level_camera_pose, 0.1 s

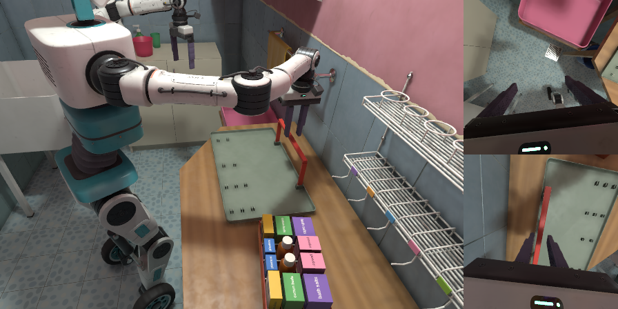R 225 531 820, 0 100 0, -98 -1 -19, 33. L -220 461 1314, 0 100 0, 65 0 -76, 128. Base. Camera 687, 1 61 79, 100 -2 0
R556633455500600500402499481033 L445615578500600500565500424128 B500500500

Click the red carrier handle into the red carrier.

R557632457500600500401500483033
